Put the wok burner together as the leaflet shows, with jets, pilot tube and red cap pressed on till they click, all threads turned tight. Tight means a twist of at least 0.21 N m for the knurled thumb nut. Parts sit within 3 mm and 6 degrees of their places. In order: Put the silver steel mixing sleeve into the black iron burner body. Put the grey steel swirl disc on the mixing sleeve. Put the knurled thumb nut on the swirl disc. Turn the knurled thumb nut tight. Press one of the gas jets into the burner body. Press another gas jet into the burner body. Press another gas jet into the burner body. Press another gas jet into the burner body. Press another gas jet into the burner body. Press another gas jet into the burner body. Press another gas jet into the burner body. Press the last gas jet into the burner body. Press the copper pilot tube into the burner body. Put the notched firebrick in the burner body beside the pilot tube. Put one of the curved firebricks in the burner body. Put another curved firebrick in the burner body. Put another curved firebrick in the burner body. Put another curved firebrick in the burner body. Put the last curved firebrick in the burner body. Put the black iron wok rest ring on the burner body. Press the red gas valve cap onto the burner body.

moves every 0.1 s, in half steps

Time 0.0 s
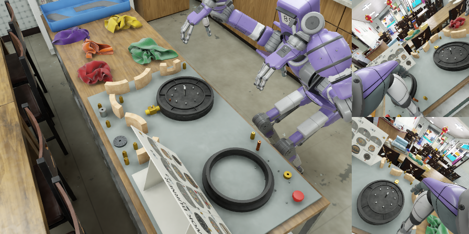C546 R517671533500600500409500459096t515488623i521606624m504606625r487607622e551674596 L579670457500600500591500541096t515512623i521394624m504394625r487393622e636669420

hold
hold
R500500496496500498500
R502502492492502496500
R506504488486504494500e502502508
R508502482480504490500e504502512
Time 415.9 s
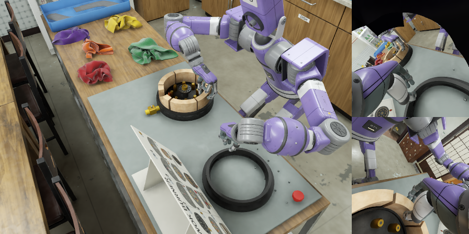C546 R524714489485597479584501446030t516524624i524569625m507570625r490542558e490681579 L542712412489599497527500404012t516465622i523437624m506438623r490460564e617687402

R502444486m500499500r500498506 L541502408502484492500t499506501r500500501
R504436468502504498500t500503500r500499505 L543504404502482492500i501495501
R509452434506512496500i500499500m500499500r500499505e493458426 L543506404502484492500m500498501
R513478408508516494500t499501500e495466406 L541508408502484492500
R513492396506518494500e501476396 L541510406500484492500
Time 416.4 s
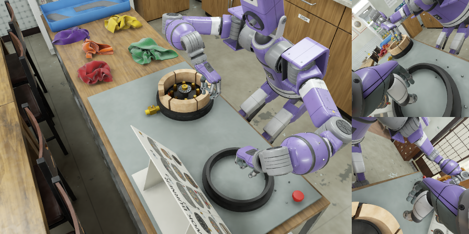C546 R526703473487598484579501439026t515526624i524567625m506567625r490541565e489672563 L554714387496600499542501409026t515474624i524433625m506433625r490460566e620685402

R513500396506520494500e509482398 L537514414500486494500
R513500396506520492500e515486402 L531514432500488494500
R515500394506520492500r500500501e523484402 L522516448500492496500
R513502394506520492500 L512516466500496498500
R513500396504520494500 L506512480
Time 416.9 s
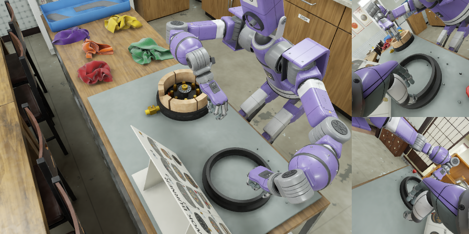C546 R530703445492599494567501426026t515526624i524567625m506567625r490541566e494668536 L561718372499600501549501413027t515474624i524433625m506433625r490460566e616685402

R513502394504520494500 L504510490498498498500
R511508398504520492500 L502508496
R511530412504518492500e547500426 L500506500
R509552428504518494500e540510442
R502558452502514494500e524524464
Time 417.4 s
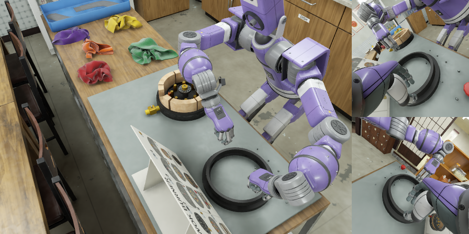C546 R535710421498600500553501415026t515526624i524567625m506567625r490541566e507668514 L562719371500600500550500413027t515474624i524433625m506433625r490460566e616685402

R500558478500510496500
R498542492498506498500
R500528498
R500518500500502500500
R498512500
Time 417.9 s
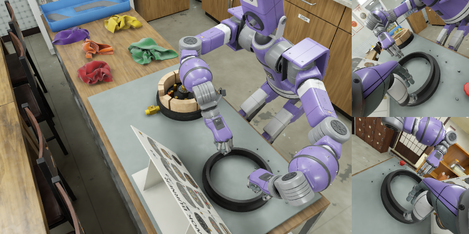C546 R534719420500600500550500413026t515526624i524567625m506567625r490541566e508674512 L561719371500600500550500413027t515474624i524433625m506433625r490460566e616685402

hold
R500502500
hold
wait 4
Le502490498
Le506480498
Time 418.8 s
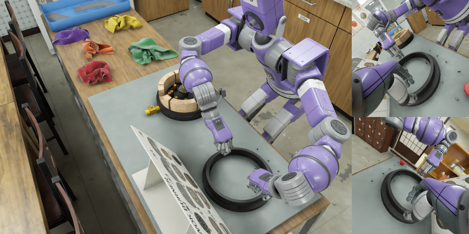C546 R534719420500600500549500413026t515526624i524567625m506567625r490541566e508674512 L561719371500600500550500413027t515474624i524433625m506433625r490460566e616684402

Le506478498
Le504482498
Le506480500
Le506474500
hold
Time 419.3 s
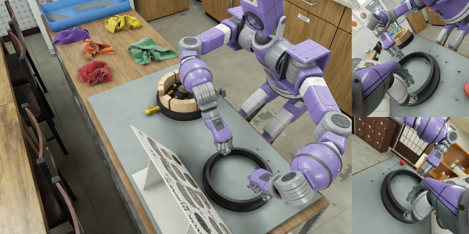C546 R534719419500600500549500413026t515526624i524567625m506567625r490541566e508674512 L561719371500600500550500413027t515474624i524433625m506433625r490460566e618678402

Le502482500
Le502476500
Le500476500
Le496478502
Re500498502 Le496476502
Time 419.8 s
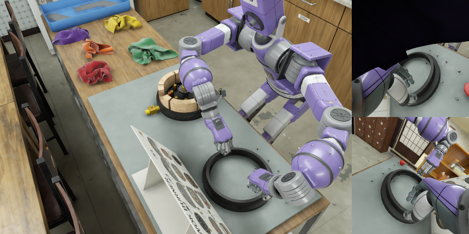C546 R534719420500600500549500413026t515526624i524567625m506567625r490541566e508674512 L561719371500600500550500413027t515474624i524433625m506433625r490460566e618673402

Le494470504
Le494472504
Le494468504
hold
Le496492500
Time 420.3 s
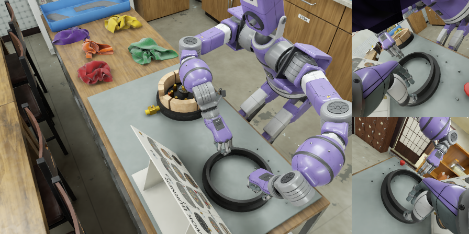C546 R534719420500600500549500413026t515526624i524567625m506567625r490541566e508674512 L561719371500600500550500413027t515474624i524433625m506433625r490460566e617667403

hold
hold
hold
hold
R498520500 L500520500
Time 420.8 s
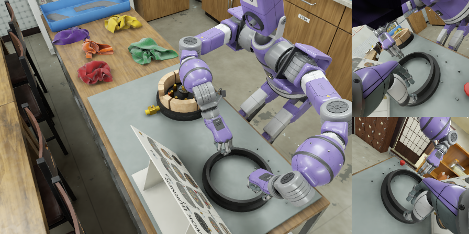C546 R534720419500600500549500413026t515526624i524567625m506567625r490541566e508674512 L561719371500600500550500413027t515474624i524433625m506433625r490460566e617666403

R496540500t500503500i500497500m500497500 L500540500500502500500t500498500i500502500m500503500
R498544498t500505500i500495500m500495500 L500546498t500496500i500504500m500505500e498528494
R500538498t500505500i500495500m500495500 L500540498m500505500e502528496
R500524500t500505500i500495500m500495500 L502524500t500496500i500504500m500505500
Rt500505500i500495500m500495500 Lt500497500i500504500m500505500
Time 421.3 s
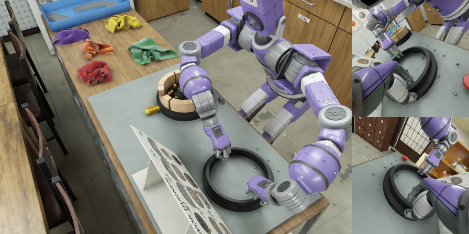C546 R534729419500600500549500413014t515532624i524561625m506561625r490541566e508680512 L562729371500600500549500413017t515470624i524437625m506439625r490460566e617672402

Rt500504500i500495500m500495500 Lt500497500i500504500m500505500
Rt500505500i500495500m500495500 Lt500497500i500504500m500505500
Rt500505500i500494500m500499500 Lt500497500i500504500m500506499
Rt500501500i500499500m500499500 Lt500496500i500504500m500500499
Rt501515494i498492497m500492496r500500498 Lt500496500m500500499
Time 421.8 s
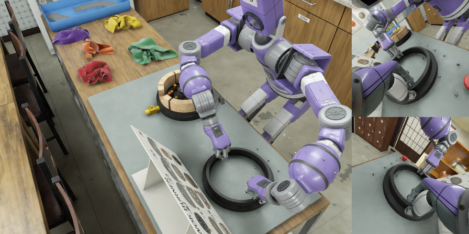C546 R534729419500600500549500413008t515536625i524558626m506559626r490541566e508679512 L561729371500600500549500413009t515465624i524442626m507442626r490460566e617671402

Rt504529486i496485493m499484492r500500497 Lt500496500i499499500
Rt506539478i496479490m498480488 Lt501494498i499504498m499506498
Rr500500497 Lt502479491i497513495m499514494r500500498
Ri499479490m498480489r500500497 Lt504466482i496520491m498520489r500500497
Lt505464480i496521491m499521489
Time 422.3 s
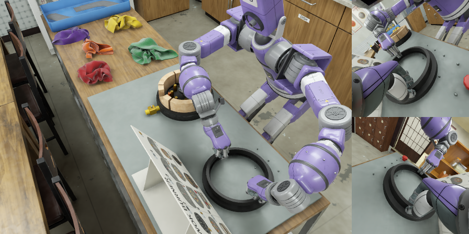C546 R534729419500600500550500413003t515538624i517556625m507557625r490541562e508680512 L561729371500600500549500413004t515463624i523443625m507443625r490460564e617672402

R500496500t506537479r500500497 L500496500t505464480r500500497
R500480500 L500480500i499520491m497520489r500500497
R500460500 L498460498
R500434502t505537479i501479490r500501497e502460500 L498436502r500500497
R498414508e500452506 L498416508e504482502
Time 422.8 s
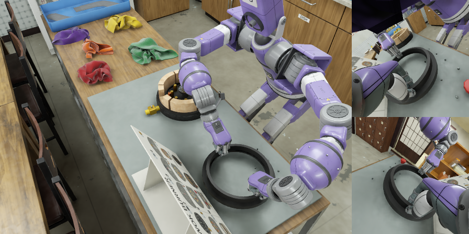C546 R534720419500600500550500413003t515538624i521556625m505557625r490541558e508676512 L561720371500600500549500413004t515462624i521444625m507444625r490460560e617669402

R496410514e498454508 L496412514
R494420518i498481491r500501499e494460514 L494420518t504464480r500499498e506488502
R488426526e490462522 L490424526e504484502
R486432538e484464532 L488432536
R482440550e476468542 L482440548t503465480m498521488r500499499
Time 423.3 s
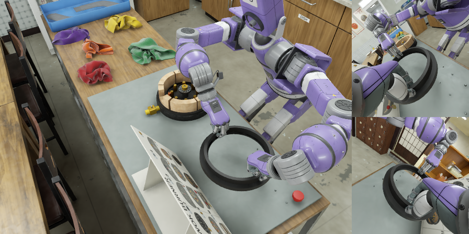C546 R531703425500600500550500413004t515538624i523556625m505557625r490543556e505665517 L559703377500600500549500413004t515462624i521444625m507444625r490459557e619665403

R478452558e472478552 L480452558e516498502
R473470564e470486558 L475468564
R473478570e467494562 L473480568r500499499
R471488572e467500568 L473488572e512508500
R471492572e471502570 L473490572
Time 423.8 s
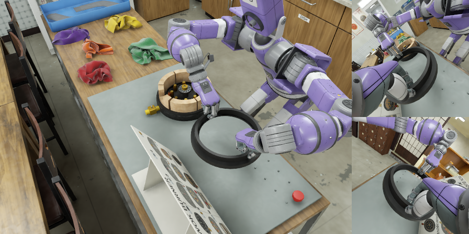C546 R523696444500600500549500413004t515538624i523556625m505557625r490543556e497663533 L551696396500600500549499413004t515462623i521444625m506444626r490457556e622665403

R471496572t503537479m500480488r500501499e475502570 L473494572
R471494570e479504568 L473494570e498512498
R471494572e481506570 L471494572e492510498
R473496572e485506568 L471494570e490498500
R473496572e491510568 L473494570e490490502
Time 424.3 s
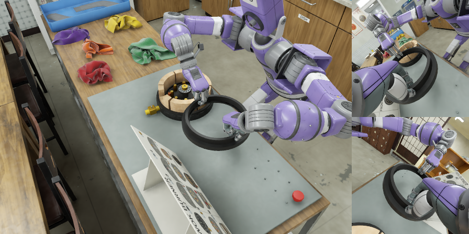C546 R515696462500600500549500413003t515538624i523556625m506557625r490544555e491665551 L543696414500600500549500413004t515462623i521444625m506443626r490457556e621667403

R471494572e493506568 L473496572
R471494570e495504568 L473494570
R471494570e499510564 L473494570t502465481
R471494570e501514562 L473494570
R473494570e505508564 L473494570
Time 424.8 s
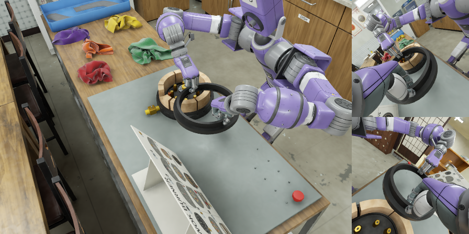C546 R507696481500600499549500413004t515538624i523556625m506557625r490544555e490668570 L535696433500600500549500413004t515462623i521444625m506444626r490457556e616664403

R473494572e509504568 L473496570
R471496572t502537479e511508564 L473496570
R471494570e513510560 L473494570
R471494570e516508556 L473494570
R471494570e519506560 L473494570
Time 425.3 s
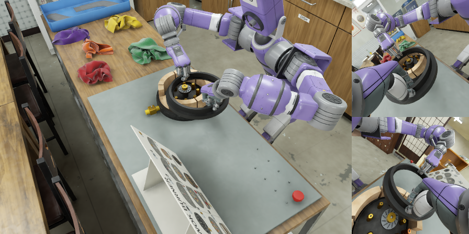C546 R499696500500600500549500413003t515538624i523556625m506557625r490544555e493671587 L527696452500600500549500413004t515462623i521444625m506444626r490457556e606660405

R471494570 L471496570
R473494570 L473496568
R471496570 L473498570
R471498570 L473498570
R471502568 L473502568
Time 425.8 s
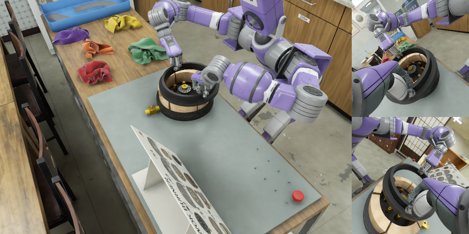C546 R492696517500600500549500413003t515538624i523556625m506557625r490544555e499674601 L520696469500600500549500413004t515462623i521444625m506444626r490457556e592656409

R475508562 L477508560t501465481i499519491m498521487
R482514552 L482514550e464490520
R488516532e516504522 L490518532e478492514
R494514516e510500514 L496516516i495515494m497521487
R498508504e502500502 L500510504
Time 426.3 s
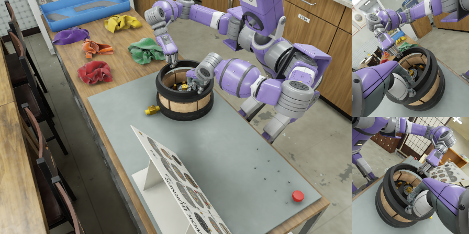C546 R488701528500600500549500413003t515538624i523556625m506557625r490544555e504676609 L515701480500600500549500413004t515463624i526444625m508444625r490457556e584654413

R500506500t501537479e500502500 L502506500
R500500500500498500500 Li496517492
R500496500
hold
hold
